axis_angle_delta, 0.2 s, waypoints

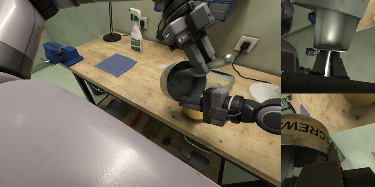R 407 53 134, 15 84 -53, -41 -43 -80, 8. L 403 40 285, -14 -73 -67, 84 -44 31, 17. Camera 124 44 443, 56 37 -74, 55 -83 0

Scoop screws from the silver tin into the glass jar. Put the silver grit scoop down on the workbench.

right position: 1.1 1.1 0.2; rotation: 0.71 -0.70 0.00 9.7; gripper: 0.0
left position: -0.5 -0.5 -0.1; rotation: 0.68 -0.73 0.00 9.1; gripper: 0.0
